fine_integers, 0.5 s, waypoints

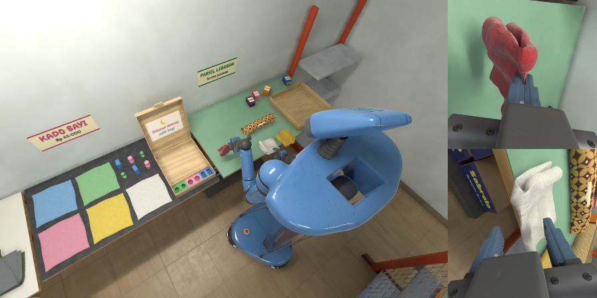R 382 -255 878, 78 -10 -62, 61 -8 79, 59. L 539 86 1066, 63 -2 -78, 77 -15 62, 3. Base. Camera -116 648 2323, 43 -33 -84, -55 -83 5
38173,-25534,87761,17654,15571,7589,5894,53904,8568,106555,19786,16895,6861,278,0,0,0

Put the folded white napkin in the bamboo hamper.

38173,-25534,87161,17628,15546,7617,5894,53455,9342,106755,18101,17854,6894,515,-4,16,1
